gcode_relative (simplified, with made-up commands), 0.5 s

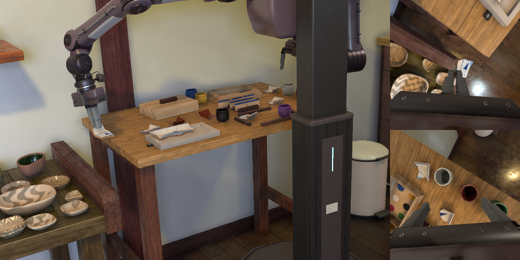R 428 -257 131, 25 0 -97, -74 -64 -20, 110. L 237 656 108, -17 -12 -98, -81 -56 21, 5. Base. Camera -1504 1027 653, 88 -36 -32, -40 -91 -6

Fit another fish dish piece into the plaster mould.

T2 G91 G1 X0.0 Y-0.3 Z0.1 A0.0 B0.0 C0.0 S0.0
M100 (base) -9.7 -15.2 11.2
